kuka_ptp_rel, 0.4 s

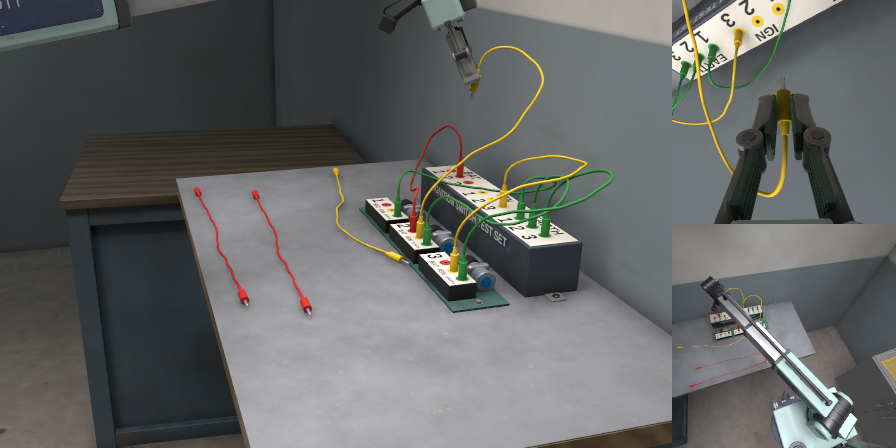R joints -26 96 183 181 -19 -81 55, 872 313 271, 36 -18 -91, 47 88 1, 11. Torso joints 703. Base. Camera 343 -805 478, 25 90 -35, 96 -27 0

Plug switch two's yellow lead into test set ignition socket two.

PTP_REL {A1 1.00, A2 -7.42, A3 -11.8, A4 -11.8, A5 -5.47, A6 11.23, A7 2.65}
GRIP(0.0)
